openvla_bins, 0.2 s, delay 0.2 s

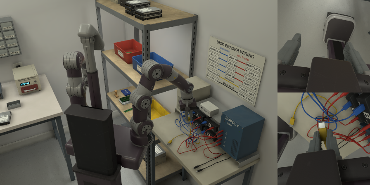R 305 152 1562, 17 82 54, 98 -15 -9, 15. L -326 13 1758, 3 86 51, 95 13 -29, 94. Base. Camera 1138, -4 -86 -51

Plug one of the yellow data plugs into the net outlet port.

143 117 125 151 184 160 0 128 128 128 128 128 128 255 128 128 128
